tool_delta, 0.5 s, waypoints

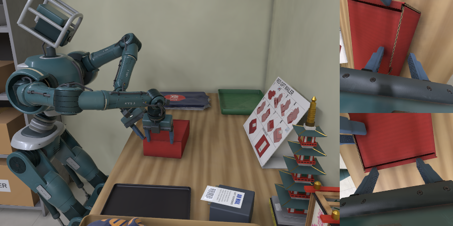R -44 532 1125, 7 94 34, 98 0 -20, 85. L -103 552 1232, 59 80 -12, -79 60 16, 54. Base. Camera 617, 0 35 94, 100 1 0

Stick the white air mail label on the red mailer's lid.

R506476448475494498477 L443468451486498465476 B500500500
